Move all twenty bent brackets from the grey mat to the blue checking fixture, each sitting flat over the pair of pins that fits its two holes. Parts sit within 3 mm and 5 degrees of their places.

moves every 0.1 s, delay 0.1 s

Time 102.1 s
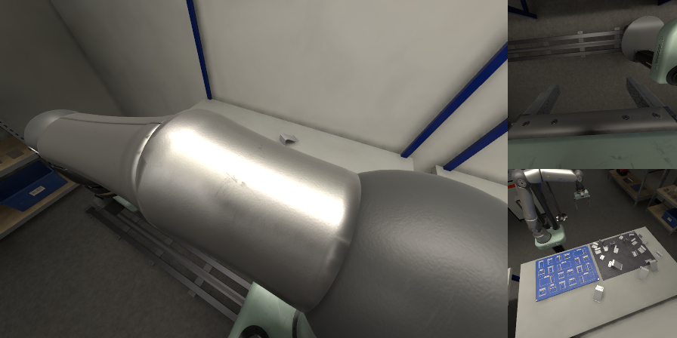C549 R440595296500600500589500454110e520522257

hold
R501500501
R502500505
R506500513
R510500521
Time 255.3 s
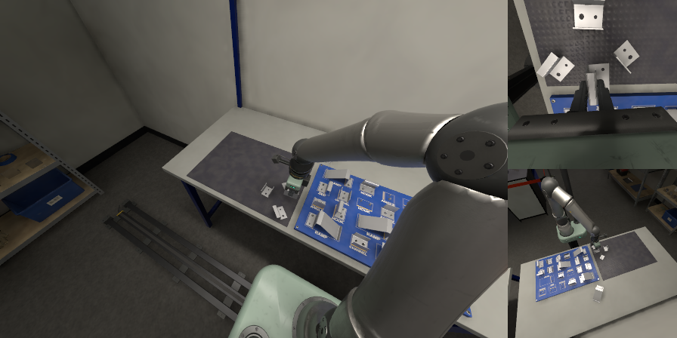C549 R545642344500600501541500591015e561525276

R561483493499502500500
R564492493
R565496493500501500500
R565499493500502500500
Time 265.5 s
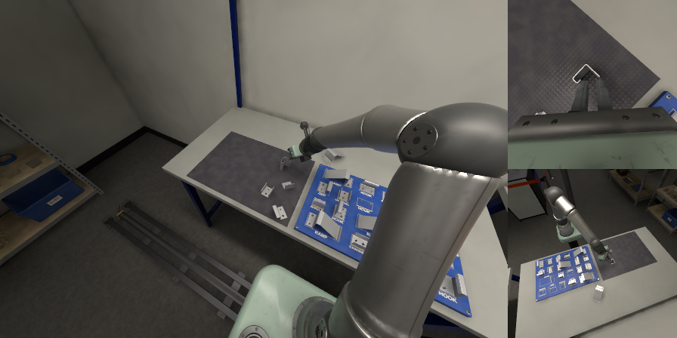C549 R543641388485587546597504524013e557532291

R490502497501525496500e450496496
R490502498502524496500e448500496
R490502497503523497500e446503495
R490502496504522497521e445506494
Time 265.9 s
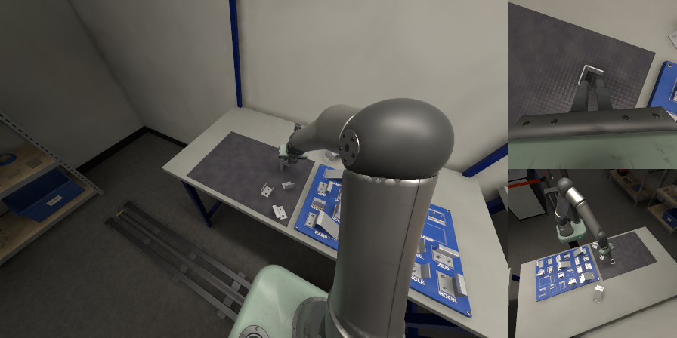C549 R539641387507586550599500487013e535531289

R488502497505522497500e443510493
R487504497507522497500e438516492
R489506497507518498500e446518493
R492509498504510498500e463516498
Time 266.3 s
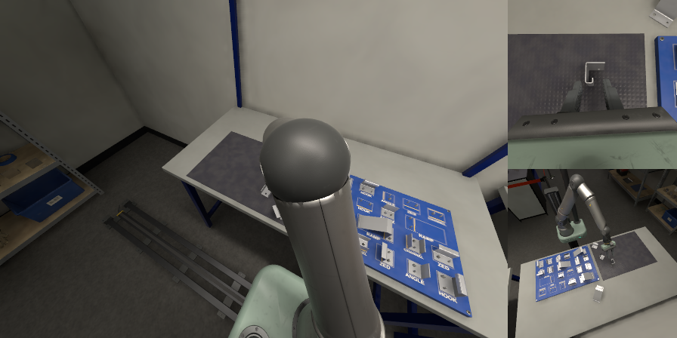C549 R534642385525581553590500457034e512537285

R497510499501504499500
hold
hold
hold
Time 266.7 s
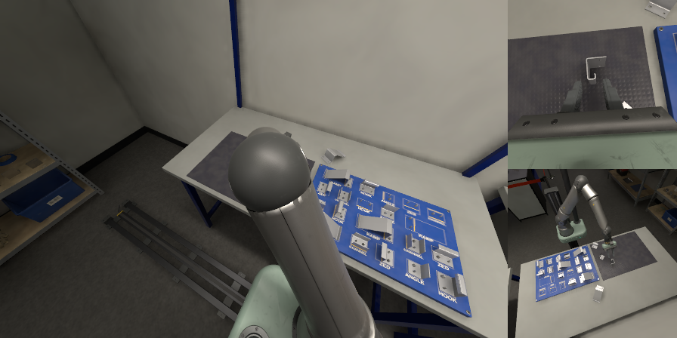C549 R533645385527580553589500454034e507539285

R500502501
R503512508
R507522514
R507523515
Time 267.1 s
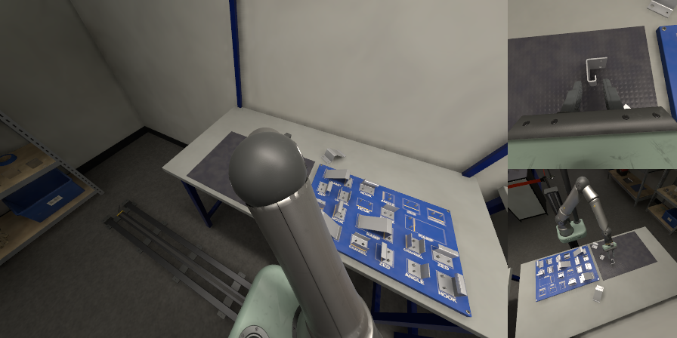C549 R535650388528580553589500454034e507543290

R506518512501500500500
R503510507
hold
hold
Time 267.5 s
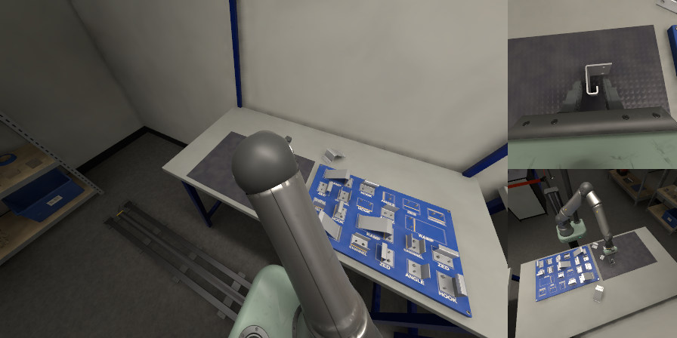C549 R536655392528580554589500454034e506547295

R500500500500500500473
hold
hold
hold
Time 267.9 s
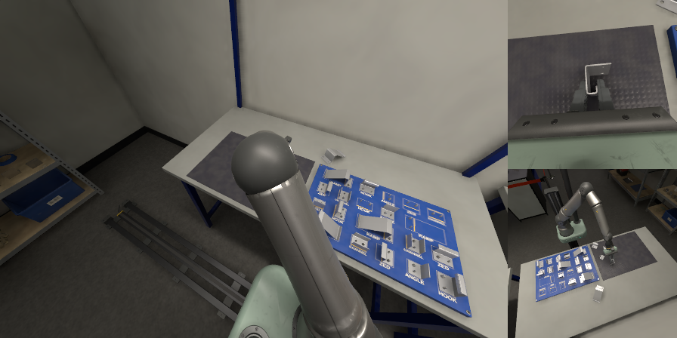C549 R536655392528580554589500454015e506547295

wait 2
R502487499497498498500
R506472496494496495500
R519463486488492490500
R533463476480487485500
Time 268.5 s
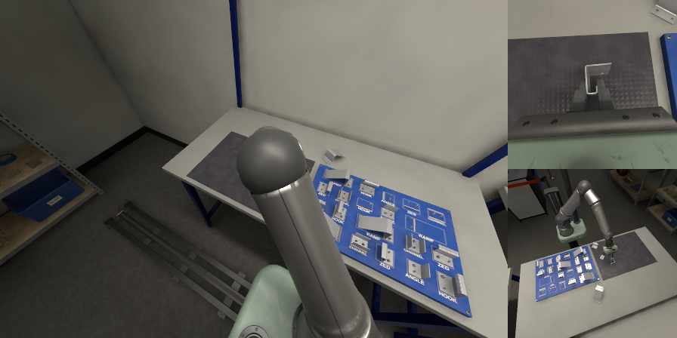C549 R538647390530581550591492458015e512540291

R546470468474483482500
R553481464471481481500
R554490462468480482500
R554495462466479484500
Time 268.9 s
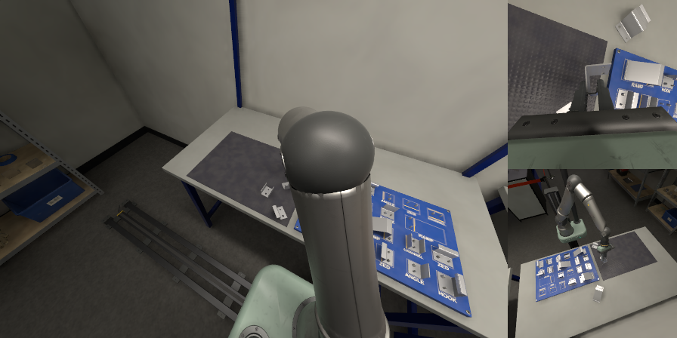C549 R559635376543586526590457494015e527532287

R554498462465479486500
R553500462464480488500
R553501462463481491500
R554502462462482493500e512509516
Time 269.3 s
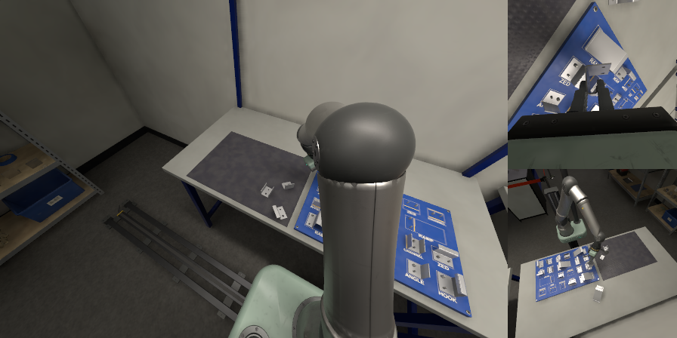C549 R583634360557582496573451547015e535533291

R555505462463483495500
R554509463465484496500
R549515466470487498500
R538520473476491499500
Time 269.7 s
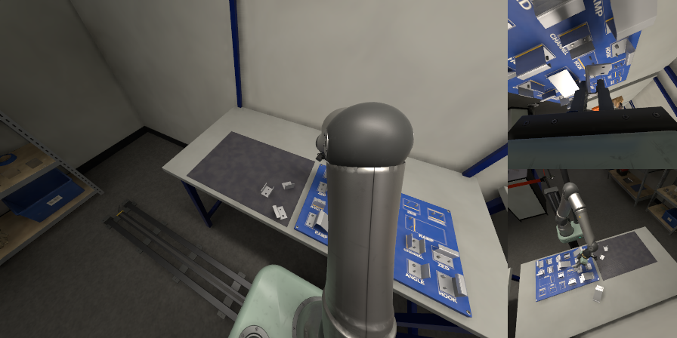C549 R607637344568568471553483583015e541538300

R523522484485494499500
R509521493493497500500
R502512498
R501504500
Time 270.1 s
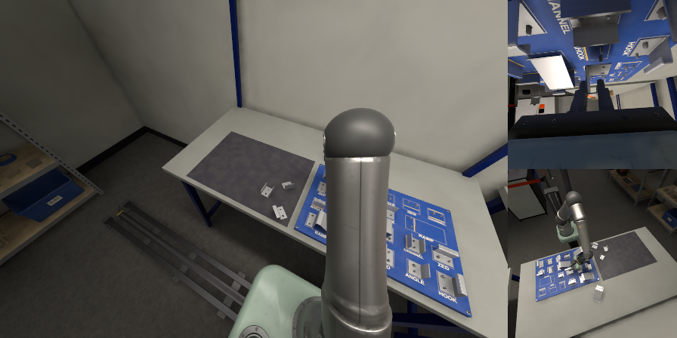C549 R616646337571560463547500588015e543544307

R500500500500500500500
hold
R499501501
R499505501
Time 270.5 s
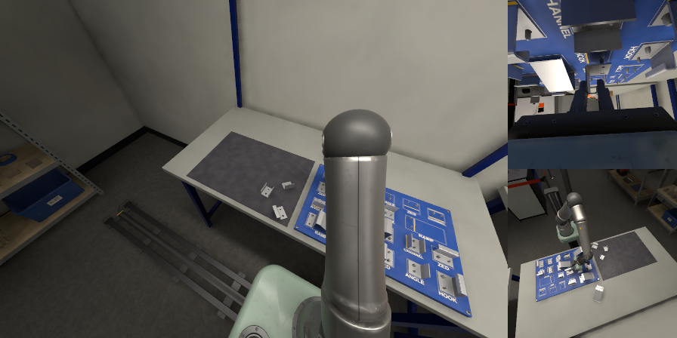C549 R617647337571560463547500588015e543545307

R500510501
R500511500
R500510500
R500508500
